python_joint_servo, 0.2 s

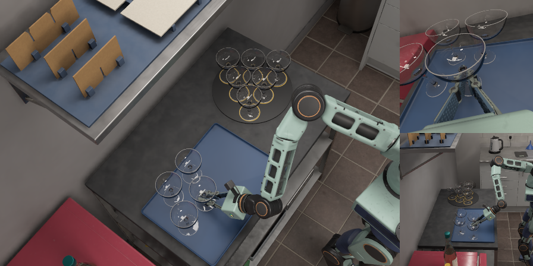R joints -19 69 46 110 37 -67 132, 480 457 41, 75 32 -58, 39 -92 0, 8. Torso joints 433. Camera -47 771 1623, 41 -26 -88, -67 -73 -9
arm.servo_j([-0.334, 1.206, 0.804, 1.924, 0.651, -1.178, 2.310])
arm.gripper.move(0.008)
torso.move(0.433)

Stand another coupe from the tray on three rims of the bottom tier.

arm.servo_j([-0.323, 1.170, 0.822, 1.947, 0.677, -1.175, 2.299])
arm.gripper.move(0.006)
